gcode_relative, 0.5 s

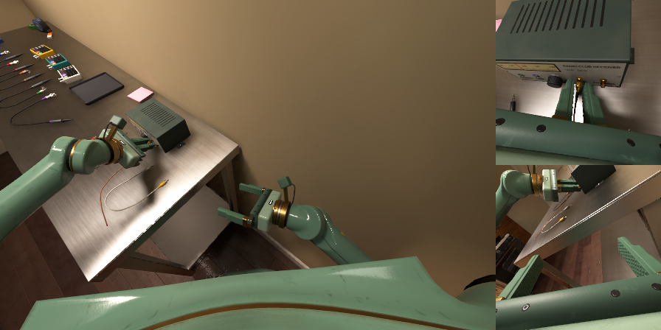R 343 12 873, 46 87 -19, 75 -50 -43, 110. L 558 284 888, 70 -29 -65, -65 -65 -40, 14. Head -6 57. Camera 142 -7 1344, 55 -5 -83, -10 -100 0

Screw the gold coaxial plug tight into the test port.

T1 G91 G1 X0.1 Y0.1 Z0.0
T2 G91 G1 X0.5 Y0.9 Z-0.2 A-31.9 B28.3 C-7.9 S13.7
